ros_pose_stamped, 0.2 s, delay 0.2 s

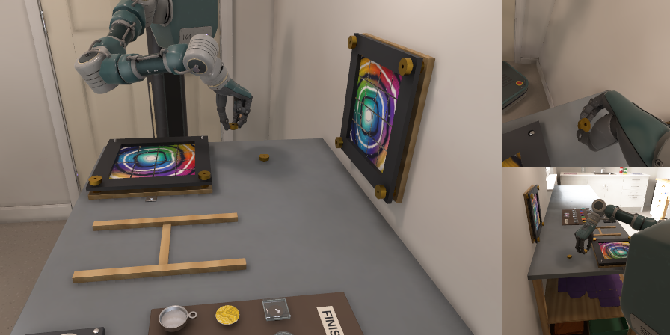R 541 -166 83, 2 0 -100, -6 100 0, 19, tips 15 29 124, 24 62 125, 6 65 125, -10 43 56, -22 41 51. Base. Camera 1305 -776 452, -66 59 -46, 66 75 2
pose: {position: {x: 0.5410, y: -0.1664, z: 0.0829}, orientation: {x: -0.032, y: 0.999, z: 0.001, w: 0.010}}
gripper: {position: 0.0194}
thumb: {thumb_x: 0.0155, thumb_y: 0.0291, thumb_z: 0.1241}
index: {index_x: 0.0238, index_y: 0.0622, index_z: 0.1250}
middle: {middle_x: 0.0059, middle_y: 0.0649, middle_z: 0.1254}
ring: {ring_x: -0.0100, ring_y: 0.0430, ring_z: 0.0558}
little: {little_x: -0.0217, little_y: 0.0414, little_z: 0.0508}
base: {forward: 0.0000, left: 0.0000, turn_left: 0.000}

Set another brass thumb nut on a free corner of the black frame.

pose: {position: {x: 0.4872, y: -0.2064, z: 0.0745}, orientation: {x: -0.187, y: 0.982, z: 0.001, w: 0.005}}
gripper: {position: 0.0045}
thumb: {thumb_x: 0.0165, thumb_y: 0.0450, thumb_z: 0.1191}
index: {index_x: 0.0229, index_y: 0.0543, index_z: 0.1234}
middle: {middle_x: 0.0055, middle_y: 0.0562, middle_z: 0.1221}
ring: {ring_x: -0.0101, ring_y: 0.0433, ring_z: 0.0556}
little: {little_x: -0.0210, little_y: 0.0406, little_z: 0.0514}
base: {forward: 0.0000, left: 0.0001, turn_left: 0.000}
